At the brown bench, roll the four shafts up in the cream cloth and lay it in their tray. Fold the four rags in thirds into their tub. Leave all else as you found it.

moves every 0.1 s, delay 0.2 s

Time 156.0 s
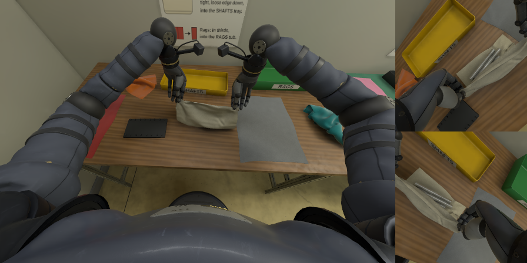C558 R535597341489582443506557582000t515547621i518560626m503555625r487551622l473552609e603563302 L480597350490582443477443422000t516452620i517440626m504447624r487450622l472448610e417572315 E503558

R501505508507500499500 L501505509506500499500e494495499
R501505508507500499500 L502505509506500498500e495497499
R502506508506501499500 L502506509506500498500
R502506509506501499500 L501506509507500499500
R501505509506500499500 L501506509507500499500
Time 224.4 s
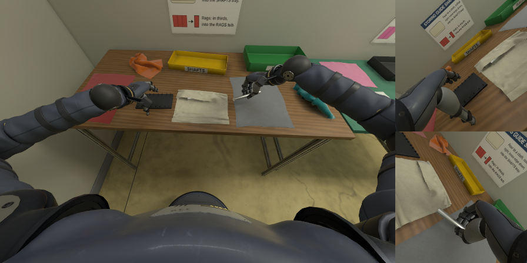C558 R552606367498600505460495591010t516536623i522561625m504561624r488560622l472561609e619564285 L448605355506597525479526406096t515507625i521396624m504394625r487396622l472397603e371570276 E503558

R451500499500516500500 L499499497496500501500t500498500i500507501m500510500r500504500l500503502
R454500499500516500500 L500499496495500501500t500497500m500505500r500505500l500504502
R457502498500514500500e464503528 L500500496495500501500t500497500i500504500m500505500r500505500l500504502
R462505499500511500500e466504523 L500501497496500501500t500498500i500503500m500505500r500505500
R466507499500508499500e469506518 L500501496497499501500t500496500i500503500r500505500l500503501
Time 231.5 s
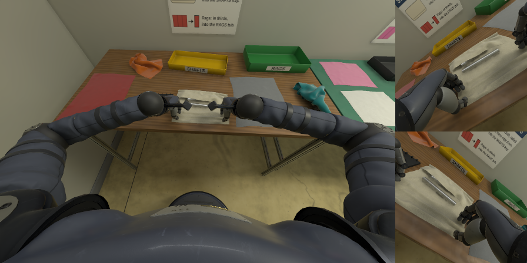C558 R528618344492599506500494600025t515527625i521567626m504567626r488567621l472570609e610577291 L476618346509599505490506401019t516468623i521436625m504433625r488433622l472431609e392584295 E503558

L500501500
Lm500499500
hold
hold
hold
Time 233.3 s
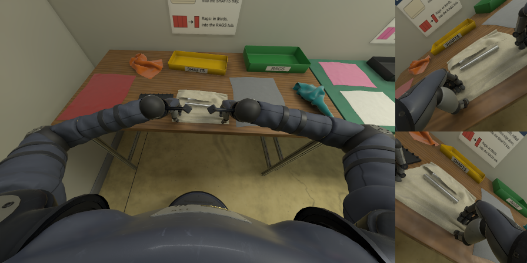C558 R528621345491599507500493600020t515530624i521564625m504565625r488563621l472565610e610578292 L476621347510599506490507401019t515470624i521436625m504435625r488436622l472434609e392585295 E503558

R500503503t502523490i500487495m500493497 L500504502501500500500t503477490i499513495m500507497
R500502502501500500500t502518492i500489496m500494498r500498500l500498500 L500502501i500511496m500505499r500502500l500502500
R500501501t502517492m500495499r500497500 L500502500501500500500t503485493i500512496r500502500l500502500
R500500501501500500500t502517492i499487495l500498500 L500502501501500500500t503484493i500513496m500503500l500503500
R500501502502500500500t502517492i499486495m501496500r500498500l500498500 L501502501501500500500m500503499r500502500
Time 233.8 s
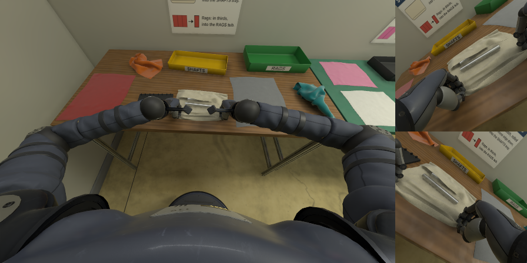C558 R528622346491599509499491600000t516546620i522558624m504557623r488558621l472560609e610578291 L476622348509599508490509401000t516453619i521442624m504443622r488442621l472439609e392586294 E503558

R500501502502500500500i498485494m501496499r500498500l500497500 L500502502502500500500t502483492i499515495m500504499r500503500l500503500
R500501502502500500500t502518491i498484494r500498500 Lm500504499r500503500
R500501502502500500500t503519491m500496499 L500502501502500499500t502482491i498516494m500505499l500502500
R500501502502500500500i500483494 L500502502502500499500r500502500l500502500
R500501502503500500500t503519490r500499500l501499500 L500502502503500500500t503481491i498516494m501505499r500502500
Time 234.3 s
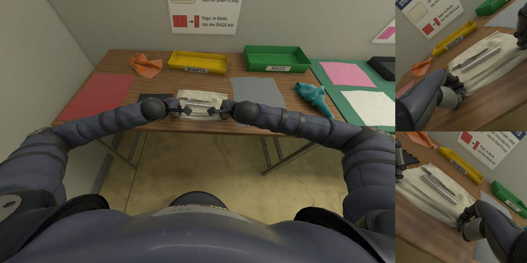C558 R528622347491599512499488599000t515546620i520559625m504556623r488555621l472557609e610579291 L476622349510599512490513401000t516453620i522443625m504445623r488446621l472443609e391586293 E503558

R501501501504500500500t503520490i499482493m500495498r500498500l500498500 L500502502504500500500t503481490i499517493l500502500
R501501501i498482493m500495498 Lt503480490m501505498
Li499518493r500501500
Rt503521489
Ri499481492m501495498r500499500l501499500 Lm500506498r500501500l500501500
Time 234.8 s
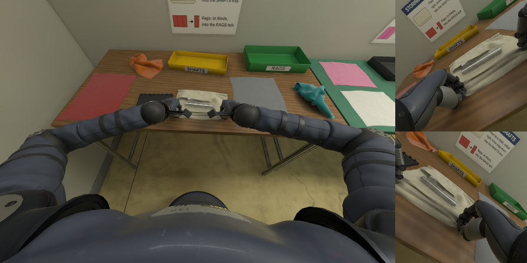C558 R528622348491598517499483599000t516546621i521558626m504555623r488553621l472555609e610580290 L476622349510598516490517402000t516453621i523444625m504445623r488448621l472446609e391587292 E503558

Rt503521489 Lt503480489r500501500
hold
Lr500501500
Lt502479489
hold
R500500500 L500502500
R500499500 L500500500i496518492m500506498l500501500
R500497501 L500498500e499496502
R500495501 L500497500r500501500
R500494500 L500494501t502479489i493517493
R500492500 L500491501m501505498
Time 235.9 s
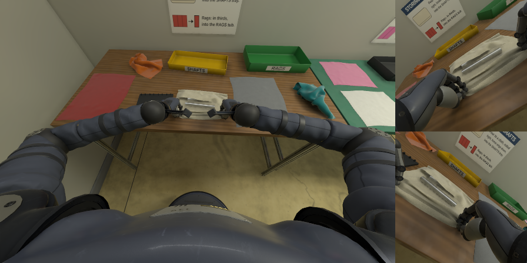C558 R528621348491598516499484599000t516546621i521558626m505555624r488552621l473554609e610580290 L476622349510598516490517402000t517452621i527445625m504447624r488449621l472448609e391586292 E503558

R500490501 L501489501l500501500
R500489502 L501490501i498520492m501507497r500501500
R500491502 L500491502i499521491m501508496
R500495501 Lt505479489
hold
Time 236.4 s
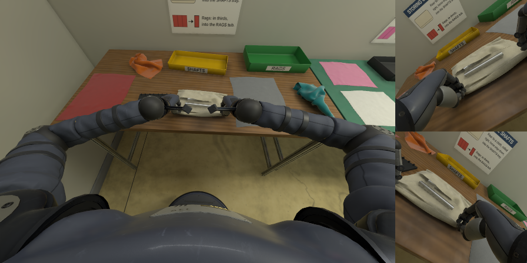C558 R528616348491598516499483599000t516546621i521558626m505555624r488552621l473554609e610577291 L476617350510598516490517402000t514451621i520443626m503446625r488451621l472449609e391584294 E503558

hold
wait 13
R500493505 L500493505
R501487510 L500487510
R501485513e499489506 L500485514
R501486513 L500486515
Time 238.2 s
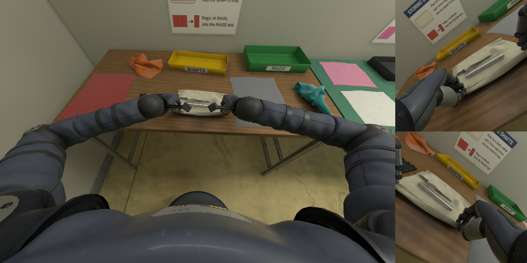C558 R528614350491598516499483599000t516546621i521558626m505555624r488552621l473554609e610576292 L476614351510598516490517402000t514451621i521443626m503445625r488451621l472449609e392583295 E503558

R502487516 L501486517
R502488519 L501488519
R502490521 L501490520
R502491521 L500492521
R502494520m500494498 L500494520
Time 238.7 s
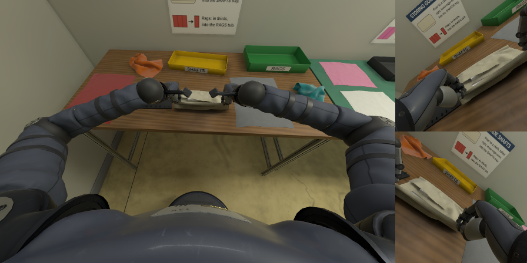C558 R529608357491598516499484599000t516546621i521558626m505555624r488552621l473554609e609572295 L476608359510598516490517402000t514450621i521443626m503445625r488451621l472449609e394580299 E503558

R501497519 L500497519e505494507
R502499518501501500500 L500499518
R502500517t503522489 L500500518
R502501517e497496504 L501501517l501501500
R502502517i499480492r500499500l500499500 L500501517
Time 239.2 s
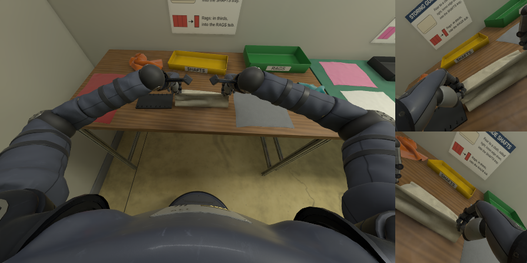C558 R529605369491598517500483599000t516546621i521558626m504554624r488552621l473554609e605571298 L476606371510598516490517402000t514450621i521443626m503445625r488451621l472449609e398578303 E503558

R502502516 L500503516
R501503515t503522488m500494497 L500504516
R501504516m500494497r500499500l500499500 L500504516
R501505516 L500504515
R501505515 L501505514
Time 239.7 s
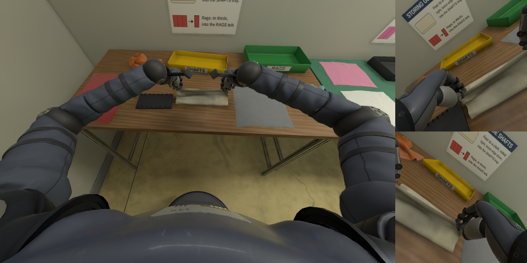C558 R530607377491598517500483599000t517547621i524558626m504553624r488551621l473553609e602570301 L477607380510598516490517402000t514450621i521443626m503445625r488451621l473450609e401578306 E503558

R501505513 L501505514
R501505512 L500505513
R501505511 L500504511
R501504510 L500504510
R501504510 L500504510
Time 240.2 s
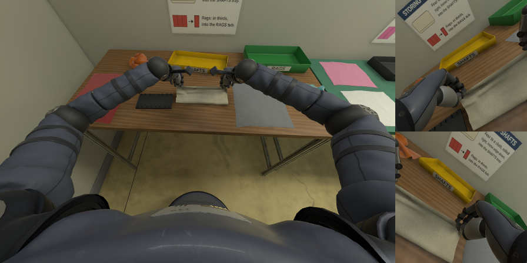C558 R530609385491598517500483599000t517547621i524558626m504552623r488550621l473552609e598571302 L477610387510598516490517402000t514450621i521443626m503445625r488451621l473450609e405579308 E503558

R501504510 L501505510
R501504509 L501504509
R500503505 L500502505
hold
hold
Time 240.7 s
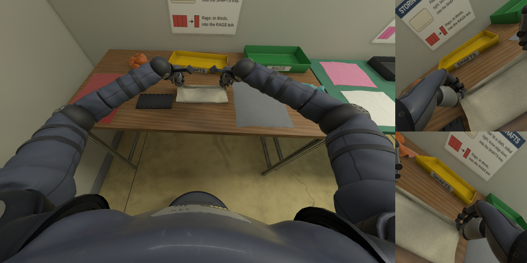C558 R531611390491598517500483599000t517547621i524558626m504552623r488550621l473552609e596572304 L477612392510598516490517402000t514450621i521443626m503445625r488451621l473450609e408579309 E503558

L500500500
R501500500
hold
hold
hold
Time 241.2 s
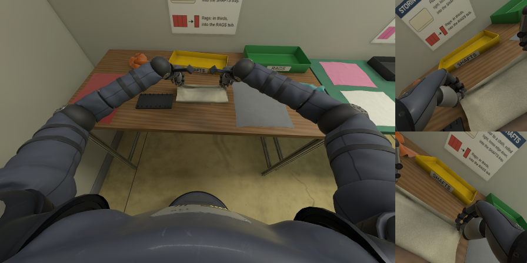C558 R531612390491598517500483599000t517547621i524558626m504552623r488550621l473552609e596572304 L477612393510598516490517402000t514450621i521443626m503445625r488451621l473450609e408579309 E503558

hold
hold
hold
hold
hold
hold
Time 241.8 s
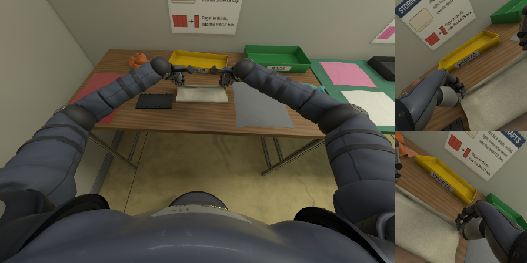C558 R531612390491598517500483599000t518547621i524558626m504552623r488550621l473552609e596572304 L477612392510598516490517402000t514450621i521443626m503445625r488451621l473450609e408579309 E503558

hold
hold
hold
hold
hold
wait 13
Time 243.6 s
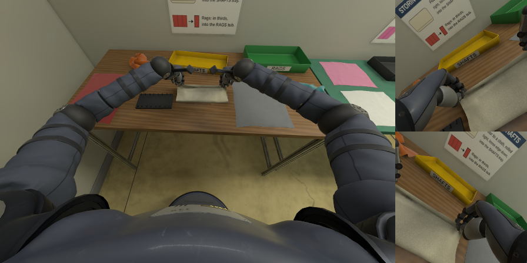C558 R531612390491598517500483599000t518547621i524558626m504552623r488550621l473552609e596572304 L477612393510598516490517402000t514450621i521443626m503445625r488451621l473450609e408579309 E503558

hold
hold
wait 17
R500501503 L500502503
R500503506 L500503507
R500504508 L500504509
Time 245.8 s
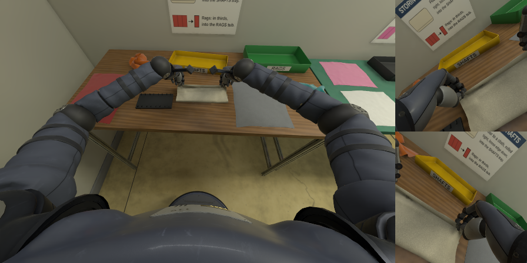C558 R531612390491598517500483599000t518547621i524558626m504552623r488550621l473552609e596572304 L477612392510598516490517402000t514450621i521443626m503445625r488451621l473450609e408579309 E503558

R501505507 L500504509
R501504507 L500504509
R500504506 L501504508e505498503
R500504506 L501504507e504497503
R501505505 L500504507
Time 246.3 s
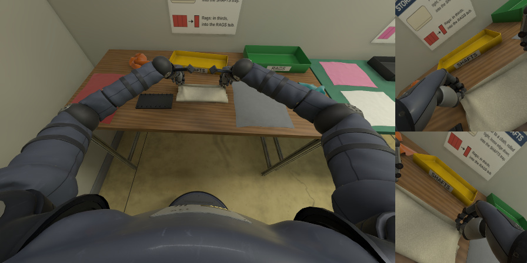C558 R531614394491598517500483599000t518547621i524558626m504552623r488550621l473552609e593573305 L477614397510598516490517402000t514450621i521443626m503445625r488451621l473450609e411579311 E503558

R501505505 L500505506
R500505505 L500505506
R500504504 L500505505
R500504503 L500505504
R501505503 L500505503
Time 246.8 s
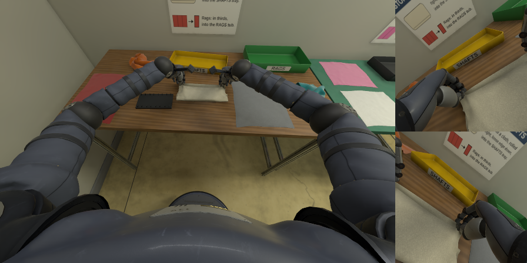C558 R531617397491598517500483599000t518547621i524558626m504552623r488550621l473552609e591574306 L478617401510598516490517402000t514450621i521443626m503445625r488451621l473450609e413579312 E503558

R501505503 L500505503
R500504502e499498501 L500505503
R500504502 L500504502
R501504502 L500504502
R500505501 L500504502
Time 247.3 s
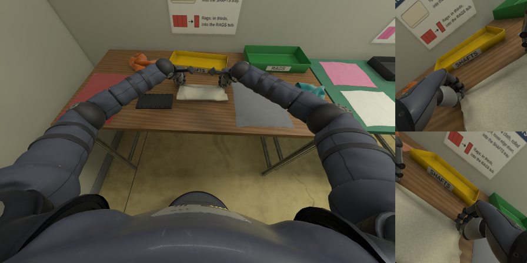C558 R531619398491598517500483599000t518547621i524558626m504552623r488550621l473552609e590574306 L478620403510598516490517402000t514450621i521443626m503445625r488451621l473450609e415580312 E503558

hold
hold
hold
hold
hold
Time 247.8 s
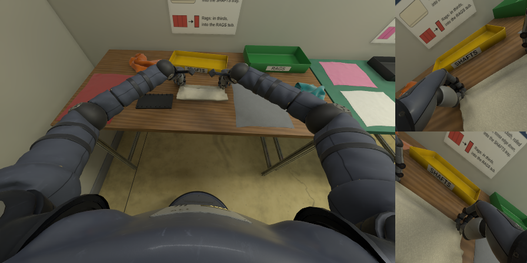C558 R531621399491598517500483599000t518547621i524558626m504552623r488550621l473552609e590574306 L478621403510598516490517402000t514450621i521443626m503445625r488451621l473450609e415580312 E503558

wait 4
R501500501 L500500501
R501499502t501518491i496483493m501497498r500501501l500501500 L500500502t504484491i499518492m501507496r500499500l499498500
R500499502t499504498i497492497m501502500r499506501l500505500 L500499503t502499498i499508496m501501498r500494500l500495500
R500499502t498491502i497499499m500506502r500508500l499508500 Lt500511503i499501499m501498500r500493500l500494500
R500499503t498482503i498506499m500512502r500509500l500513500 L500499503t500521504i498493499m501491500r500489500l500487500
R501498504t498485503i498503500m500507502l500506500 L500499503t500519505i499496499m500494501r500493500l500492500
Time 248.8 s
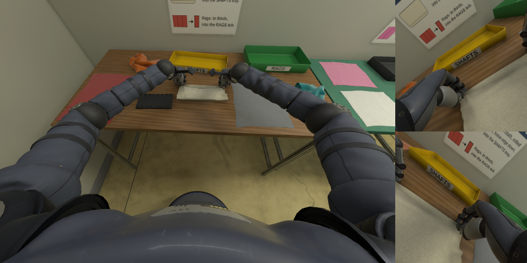C558 R531620400491598517500483599000t517546622i523558626m504554624r487554622l473555609e589574307 L478621404510598516490517402000t515451620i523443626m504445625r488448621l472447609e416580312 E503558

R500498503t499484501i500511500m500510500r500509500l500510500 L500498503t500518502i499489500m500489501r500489500l500488500
R500498503t500496500i500504500m500503500r500505500l500504500 L500497503t500504500i500497500m500497500r500495500l500495500
R500494502t500494500i500507500m500506500r500508500l500508500 L500494502t500506499i500493500m500494499r500491500l500492500
R500491500t500498500i500503500l500504500 L500491501t500501500i500498500m500498500r500497500l500497500
R500489500t500496500i500505500m500505500r500506500l500505500 L500489500t500504500i500495500m500495500r500494500l500494500
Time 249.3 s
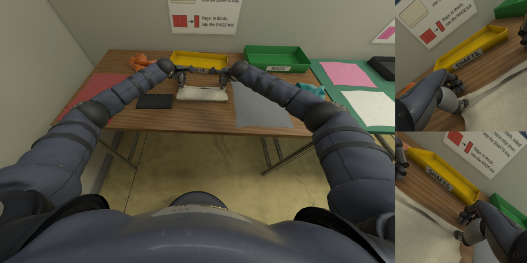C558 R531620401491598517500483599025t515527624i521566625m504566625r488565622l472568610e588573307 L478620406510598516490517402024t515473625i521435625m504434625r488435621l472432609e417579313 E503558

R500489499 L500489499t500503500i500496500m500496500
R500487497t500495500i500505500m500505500r500505500l500505500 L500488496t500505500i500494500m500495500r500495500l500495500
R500486495i500503500 L500486494t500503500i500497500m500497500
R500485494t500494500i500505500m500505500r500505500l500505500 L499485492t500505500i500495500m500495500r500495500l500495500
R499487493 L500486492
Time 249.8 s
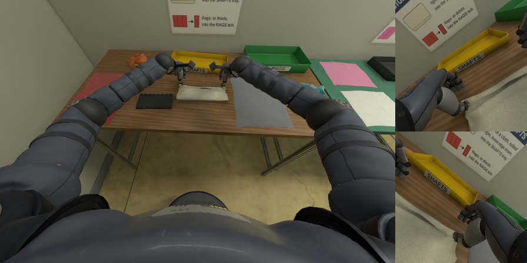C558 R531613401491598517500483599037t515521624i521573625m504573625r488574622l472575610e590571307 L478614405510598516490517402037t515479624i521427625m504427625r488427621l472425609e416577313 E503558

R499491496 L500491495
hold
hold
hold
L500500500
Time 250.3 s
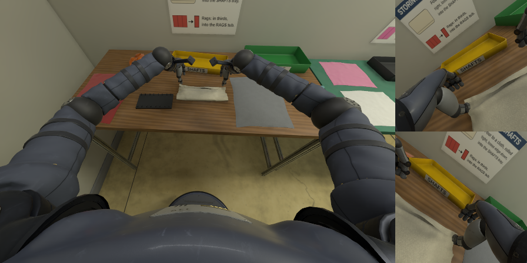C558 R531609399491598517500483599045t515517624i521577625m504577625r488577622l472579610e591570307 L478609402510598516490517402044t515483624i521423625m504423625r488423621l472421609e414576313 E503558

hold
hold
hold
hold
hold
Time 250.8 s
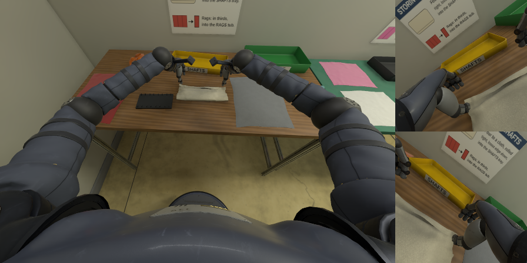C558 R531609399491598517500483599045t515517624i521577625m504577625r488577622l472579610e591570307 L478609402510598516490517402045t515483624i521423625m504423625r488423621l472421609e414576313 E503558

hold
hold
hold
hold
hold
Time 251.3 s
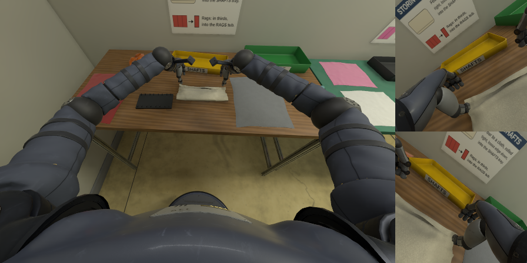C558 R531609399491598517500483599045t515517624i521577625m504577625r488577622l472579610e591570307 L478609402510598516490517402045t515483624i521423625m504423625r488423621l472421609e414576313 E503558

hold
hold
hold
hold
hold
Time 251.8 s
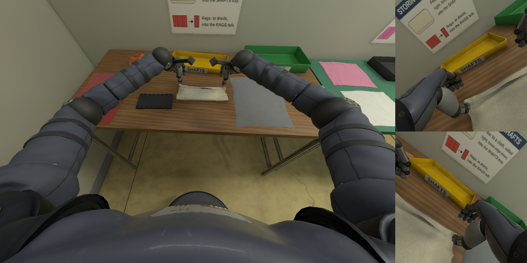C558 R531609399491598517500483599045t515517624i521577625m504577625r488577622l472579610e591570307 L478609402510598516490517402045t515483624i521423625m504423625r488423621l472421609e414576313 E503558

hold
hold
hold
hold
hold
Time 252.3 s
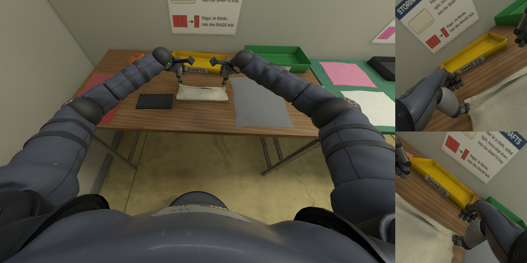C558 R531609399491598517500483599045t515517624i521577625m504577625r488577622l472579610e591570307 L478609402510598516490517402045t515483624i521423625m504423625r488423621l472421609e414576313 E503558

hold
hold
hold
hold
hold
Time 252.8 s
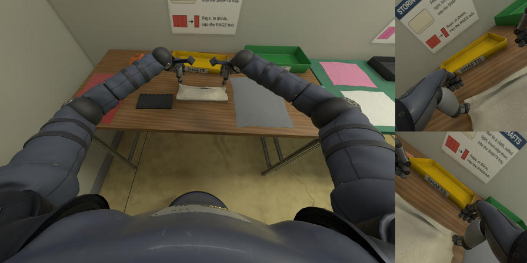C558 R531609399491598517500483599045t515517624i521577625m504577625r488577622l472579610e591570307 L478609402510598516490517402045t515483624i521423625m504423625r488423621l472421609e414576313 E503558

hold
hold
hold
hold
hold
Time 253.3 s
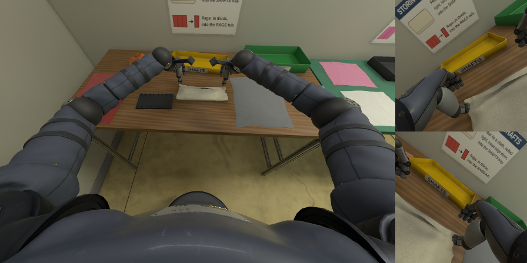C558 R531609399491598517500483599045t515517624i521577625m504577625r488577622l472579610e591570307 L478609402510598516490517402045t515483624i521423625m504423625r488423621l472421609e414576313 E503558

hold
hold
hold
hold
hold
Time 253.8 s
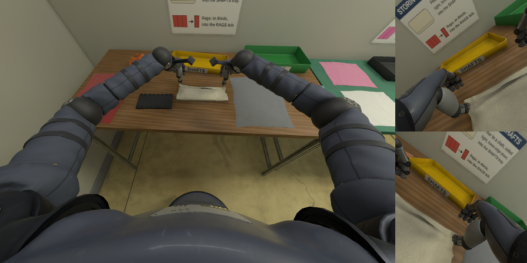C558 R531609399491598517500483599045t515517624i521577625m504577625r488577622l472579610e591570307 L478609402510598516490517402045t515483624i521423625m504423625r488423621l472421609e414576313 E503558

hold
hold
hold
hold
hold
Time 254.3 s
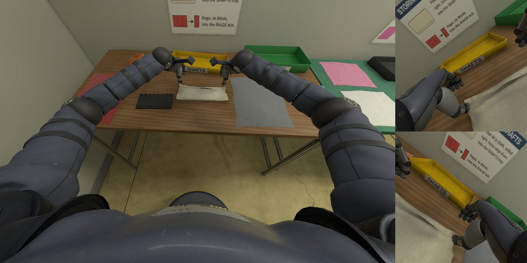C558 R531609399491598517500483599045t515517624i521577625m504577625r488577622l472579610e591570307 L478609402510598516490517402045t515483624i521423625m504423625r488423621l472421609e414576313 E503558

hold
hold
hold
hold
hold
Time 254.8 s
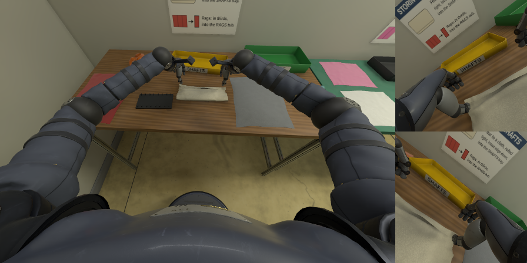C558 R531609399491598517500483599045t515517624i521577625m504577625r488577622l472579610e591570307 L478609402510598516490517402045t515483624i521423625m504423625r488423621l472421609e414576313 E503558

hold
hold
hold
hold
hold
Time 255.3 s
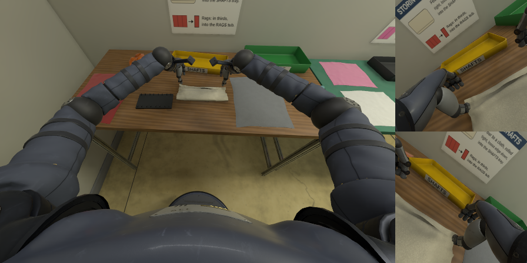C558 R531609399491598517500483599045t515517624i521577625m504577625r488577622l472579610e591570307 L478609402510598516490517402045t515483624i521423625m504423625r488423621l472421609e414576313 E503558

hold
hold
hold
hold
hold
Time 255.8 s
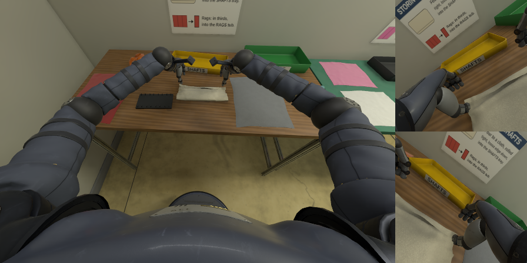C558 R531609399491598517500483599045t515517624i521577625m504577625r488577622l472579610e591570307 L478609402510598516490517402045t515483624i521423625m504423625r488423621l472421609e414576313 E503558

hold
hold
hold
hold
hold
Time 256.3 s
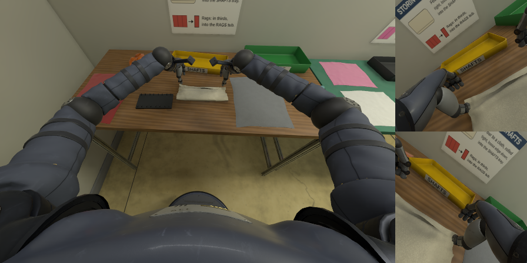C558 R531609399491598517500483599045t515517624i521577625m504577625r488577622l472579610e591570307 L478609402510598516490517402045t515483624i521423625m504423625r488423621l472421609e414576313 E503558

hold
hold
hold
hold
hold
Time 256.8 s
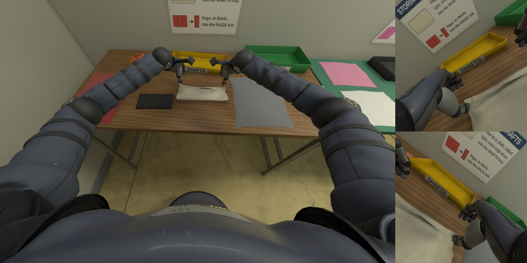C558 R531609399491598517500483599045t515517624i521577625m504577625r488577622l472579610e591570307 L478609402510598516490517402045t515483624i521423625m504423625r488423621l472421609e414576313 E503558

hold
hold
hold
hold
hold
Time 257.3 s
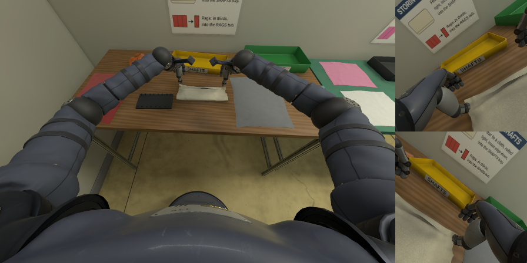C558 R531609399491598517500483599045t515517624i521577625m504577625r488577622l472579610e591570307 L478609402510598516490517402045t515483624i521423625m504423625r488423621l472421609e414576313 E503558

hold
hold
hold
R516494494498496498500 L504499494t500502500i500498500m500498500r500498500l500498500
R531488488496492495500e526486489 L509497487t500504500i500497500m500497500r500496500l500496500
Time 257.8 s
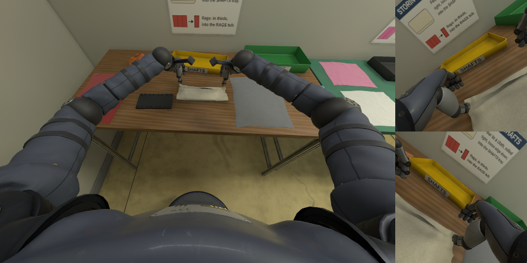C558 R531609399491598517500483599045t515517624i521577625m504577625r488577622l472579610e591570307 L478609402510598516490517402045t515483624i521423625m504423625r488423621l472421609e414576313 E503558

R538485486496490494500e529484487 L513497483t500512500i500489500m500489500r500488500l500489499
R536487485496489494500e527485486 L516498483t500504500i500497500m500497500r500497500l500497500
R534490486497489496500 L519501484497499501500t500509500i500491500m500491500r500492500l500493499e507497504
R532492487498488499500 L522502483495498502500t500503500i500497500m500497500r500498500l500498500e514496507
R532495487499488500500 L526502482494498503500t500511500i500489500m500489500r500489500l501493498
